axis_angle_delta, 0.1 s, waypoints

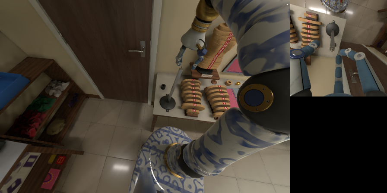R 439 138 432, -2 10 -99, 10 99 10, 41, tips 0 -61 147, 10 6 147, -10 6 147. Base. Camera 5 174 744, 50 18 -84, 33 -94 0

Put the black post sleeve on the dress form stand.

position: 2.4 0.1 -1.4; rotation: -0.40 -0.56 0.73 0.4; gripper: 4.1; thumb: 0.0 0.0 0.0; index: 0.0 0.0 0.0; middle: 0.0 0.0 0.0
base: 0.0 0.0 0.0
